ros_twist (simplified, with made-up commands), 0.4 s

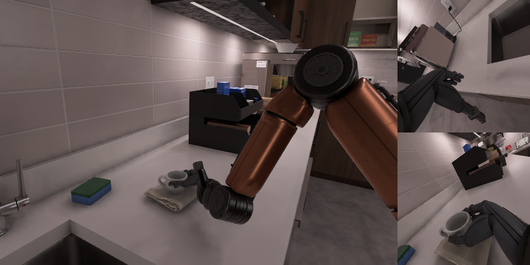R 297 -645 62, 73 -64 -24, -66 -75 -2, 54, tips 12 9 105, 18 76 107, 4 74 105, -11 73 102. L 537 51 109, 0 0 -100, -100 0 0, 81, tips 13 10 103, 18 -89 104, 3 -89 105, -11 -90 102. Camera 417 -61 372, -28 -92 -28, -96 28 3

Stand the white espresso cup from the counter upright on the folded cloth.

right_twist: {linear: {x: -0.001, y: 0.002, z: -0.024}, angular: {x: 0.00, y: 0.00, z: 0.00}}
right_gripper: {position: 0.039}
right_thumb: {thumb_x: 0.005, thumb_y: 0.005, thumb_z: 0.000}
right_index: {index_x: -0.001, index_y: -0.005, index_z: -0.001}
right_middle: {middle_x: 0.000, middle_y: 0.000, middle_z: 0.000}
right_ring: {ring_x: 0.000, ring_y: -0.004, ring_z: 0.000}
left_twist: {linear: {x: 0.000, y: 0.000, z: 0.000}, angular: {x: 0.00, y: 0.00, z: 0.00}}
left_gripper: {position: 0.081}
left_thumb: {thumb_x: 0.000, thumb_y: 0.000, thumb_z: 0.000}
left_index: {index_x: 0.000, index_y: 0.000, index_z: 0.000}
left_middle: {middle_x: 0.000, middle_y: 0.000, middle_z: 0.000}
left_ring: {ring_x: 0.000, ring_y: 0.000, ring_z: 0.000}
